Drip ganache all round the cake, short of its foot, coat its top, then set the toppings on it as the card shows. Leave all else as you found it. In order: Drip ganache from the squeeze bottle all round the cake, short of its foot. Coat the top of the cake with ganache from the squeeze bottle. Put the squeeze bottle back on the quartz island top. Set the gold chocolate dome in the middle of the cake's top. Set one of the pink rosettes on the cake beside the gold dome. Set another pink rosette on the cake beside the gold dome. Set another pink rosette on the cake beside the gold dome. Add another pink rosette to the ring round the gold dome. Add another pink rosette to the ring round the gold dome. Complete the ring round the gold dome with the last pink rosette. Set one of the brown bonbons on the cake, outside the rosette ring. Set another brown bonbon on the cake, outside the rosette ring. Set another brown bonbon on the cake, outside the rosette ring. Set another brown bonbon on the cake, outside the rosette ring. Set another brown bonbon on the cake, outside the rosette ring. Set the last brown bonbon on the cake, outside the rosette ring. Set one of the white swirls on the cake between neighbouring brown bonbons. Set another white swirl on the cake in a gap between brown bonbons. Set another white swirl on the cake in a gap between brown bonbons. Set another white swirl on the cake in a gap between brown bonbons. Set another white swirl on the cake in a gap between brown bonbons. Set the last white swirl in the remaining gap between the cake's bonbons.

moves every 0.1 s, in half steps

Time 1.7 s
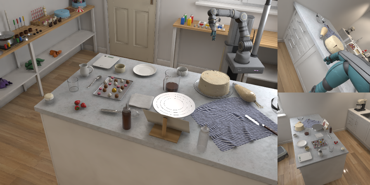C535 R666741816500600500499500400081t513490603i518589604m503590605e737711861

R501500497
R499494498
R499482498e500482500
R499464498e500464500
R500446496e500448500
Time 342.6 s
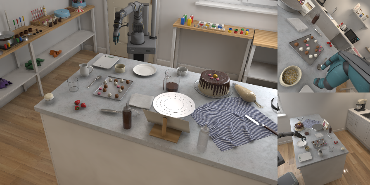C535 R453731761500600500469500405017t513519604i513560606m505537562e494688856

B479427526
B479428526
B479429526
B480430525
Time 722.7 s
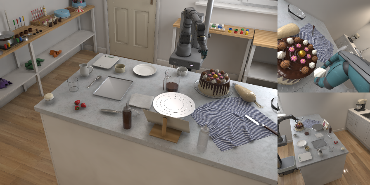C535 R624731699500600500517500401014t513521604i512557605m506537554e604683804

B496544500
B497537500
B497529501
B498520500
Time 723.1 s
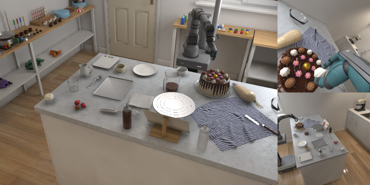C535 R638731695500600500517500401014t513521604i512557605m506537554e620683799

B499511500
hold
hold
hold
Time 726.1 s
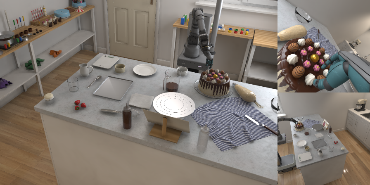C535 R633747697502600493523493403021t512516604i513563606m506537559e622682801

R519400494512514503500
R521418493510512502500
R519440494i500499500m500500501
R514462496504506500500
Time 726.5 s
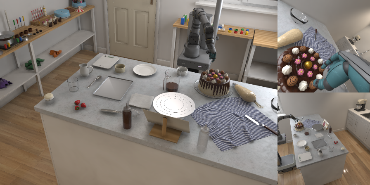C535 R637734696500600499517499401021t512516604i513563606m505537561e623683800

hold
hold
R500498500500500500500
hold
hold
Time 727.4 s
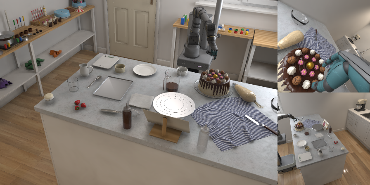C535 R640731702500600500515500401034t512508605i513572606m505537562e624681806

R538492630500504500500
R538492639
R537492637502504499500
R534494631502504499500
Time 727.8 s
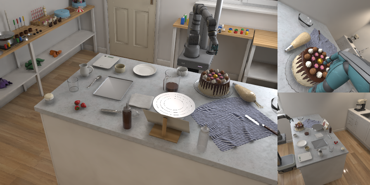C535 R646729723500600499513499401048t512498604i513580606m505537562e628681826

R529494610
R522496584
R514498551
R507498525
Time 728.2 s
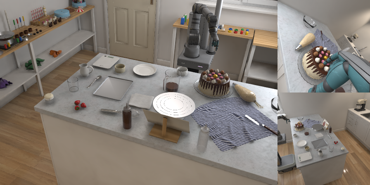C535 R650729738500600499512499401048t512497604i513580606m505537562e630685841

hold
hold
R497500499
hold
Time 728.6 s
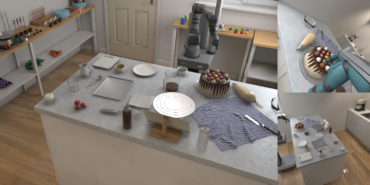C535 R651729739500600500512500401048t512497604i513580606m505537562e630686842

hold
hold
hold
hold
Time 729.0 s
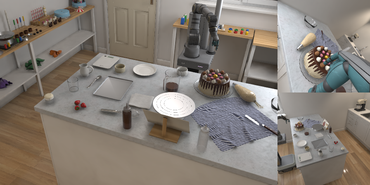C535 R651729739500600500512500401048t512497604i513580606m505537562e630686842

hold
hold
hold
hold
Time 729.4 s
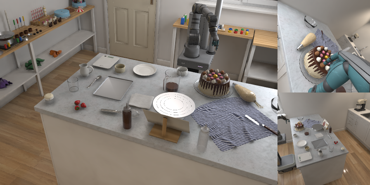C535 R651729739500600500512500401048t512497604i513580606m505537562e630686842

done
